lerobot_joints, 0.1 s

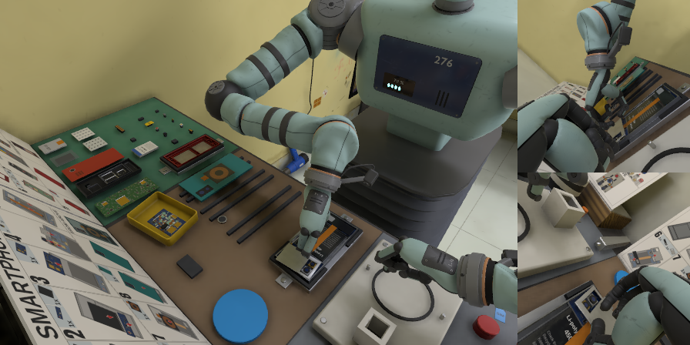R joints 69 34 -67 121 57 -107 110, 462 7 37, 9 3 -100, 95 29 9, 5, tips 14 27 90, 15 52 92, 5 37 62. L joints 47 74 -46 117 137 -42 -49, 438 135 80, 2 -44 -90, -15 89 -44, 0, tips 18 -36 68, 15 -37 103, 5 -37 62. Torso joints 162. Base. Camera 804 197 537, -56 -52 -64, -69 73 1
{"right_j1.pos": 68.7, "right_j2.pos": 33.9, "right_j3.pos": -67.1, "right_j4.pos": 120.8, "right_j5.pos": 56.9, "right_j6.pos": -107.4, "right_j7.pos": 110.0, "right_grip.pos": 6, "right_thumb_x.pos": 14.2, "right_thumb_y.pos": 26.7, "right_thumb_z.pos": 90.2, "right_index_x.pos": 15.1, "right_index_y.pos": 52.0, "right_index_z.pos": 91.8, "right_middle_x.pos": 5.5, "right_middle_y.pos": 36.9, "right_middle_z.pos": 61.5, "left_j1.pos": 46.7, "left_j2.pos": 74.0, "left_j3.pos": -45.9, "left_j4.pos": 116.7, "left_j5.pos": 137.0, "left_j6.pos": -42.2, "left_j7.pos": -48.8, "left_grip.pos": 0, "left_thumb_x.pos": 17.7, "left_thumb_y.pos": -36.4, "left_thumb_z.pos": 67.6, "left_index_x.pos": 15.3, "left_index_y.pos": -36.7, "left_index_z.pos": 103.4, "left_middle_x.pos": 5.3, "left_middle_y.pos": -36.9, "left_middle_z.pos": 62.5, "t1.pos": 162.5, "forward.pos": 0.0, "left.pos": 0.0, "turn_left.pos": 0.0}

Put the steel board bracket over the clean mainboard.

{"right_j1.pos": 69.3, "right_j2.pos": 38.2, "right_j3.pos": -67.0, "right_j4.pos": 122.4, "right_j5.pos": 56.2, "right_j6.pos": -98.3, "right_j7.pos": 100.4, "right_grip.pos": 7, "right_thumb_x.pos": 14.3, "right_thumb_y.pos": 26.8, "right_thumb_z.pos": 90.2, "right_index_x.pos": 15.1, "right_index_y.pos": 52.0, "right_index_z.pos": 91.7, "right_middle_x.pos": 5.5, "right_middle_y.pos": 36.9, "right_middle_z.pos": 62.5, "left_j1.pos": 46.7, "left_j2.pos": 74.0, "left_j3.pos": -45.9, "left_j4.pos": 116.7, "left_j5.pos": 137.0, "left_j6.pos": -42.2, "left_j7.pos": -48.8, "left_grip.pos": 0, "left_thumb_x.pos": 17.8, "left_thumb_y.pos": -36.9, "left_thumb_z.pos": 67.4, "left_index_x.pos": 15.2, "left_index_y.pos": -38.0, "left_index_z.pos": 103.5, "left_middle_x.pos": 5.3, "left_middle_y.pos": -36.8, "left_middle_z.pos": 62.7, "t1.pos": 162.6, "forward.pos": 0.1, "left.pos": 0.1, "turn_left.pos": 0.0}
